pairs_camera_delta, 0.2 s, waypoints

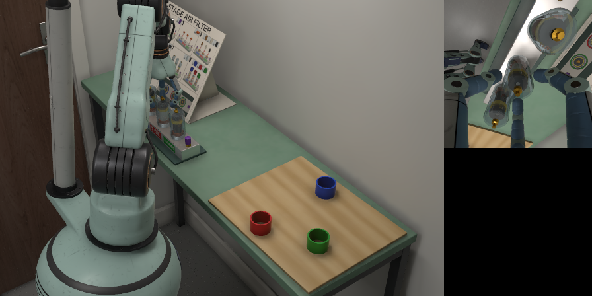R -176 -141 1919, 1 81 58, 83 -33 44, 51, tips 0 -33 146, 29 16 147, -29 17 147. Base. Camera 1991, -1 -81 -59

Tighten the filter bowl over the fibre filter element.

position x=+0 y=-1 z=+0 rotation rx=+0.1 ry=+0.4 rz=+0.3 grip=-8 thumb thumb_x=+0 thumb_y=+4 thumb_z=+0 index index_x=-5 index_y=-2 index_z=+0 middle middle_x=+4 middle_y=-2 middle_z=+0 | base forward=+0 left=+0 turn_left=+0.0
